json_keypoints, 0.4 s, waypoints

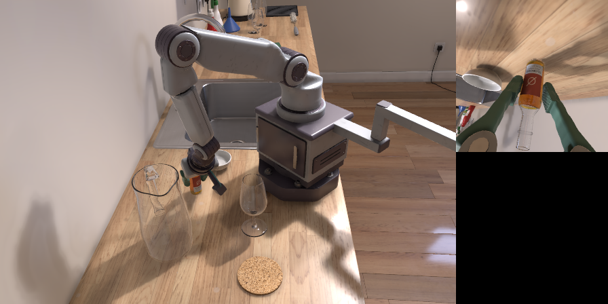R 259 -143 53, -12 -56 -82, 97 -23 1, 31. Camera 671 588 718, -48 -66 -58, -78 62 -6
{"arm": {"points": [274.0, -75.3, 151.5, 234.1, -136.8, 53.1, 284.0, -148.7, 53.7]}}

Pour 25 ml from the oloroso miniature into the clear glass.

{"arm": {"points": [274.0, -75.3, 156.5, 238.5, -137.9, 58.1, 279.6, -147.6, 58.6]}}
